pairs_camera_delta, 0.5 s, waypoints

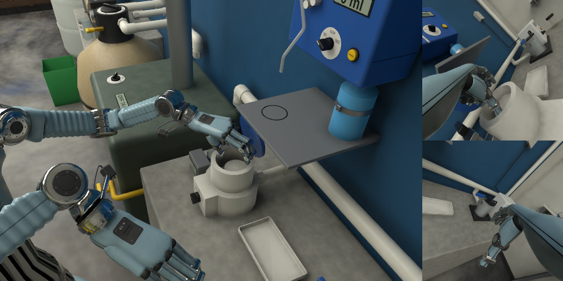R -86 246 606, -1 77 64, 93 25 -29, 108, tips 16 23 126, 25 155 127, 7 155 127, -11 156 122, -28 156 103. L 64 46 956, 36 76 54, -80 -4 60, 85, tips 16 -38 127, 26 -140 128, 7 -140 128, -9 -62 69, -21 -61 58. Camera 838, 0 -77 -64

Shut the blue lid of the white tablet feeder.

R: position x=+0 y=+0 z=+0 rotation rx=+0.0 ry=+0.0 rz=+0.0 | L: position x=-38 y=-47 z=-4 rotation rx=-2.6 ry=-3.0 rz=+0.6 grip=+1 thumb thumb_x=+0 thumb_y=+0 thumb_z=+0 index index_x=+0 index_y=+0 index_z=+0 middle middle_x=+0 middle_y=+0 middle_z=+0 ring ring_x=+0 ring_y=-1 ring_z=+3 little little_x=+1 little_y=+0 little_z=+4
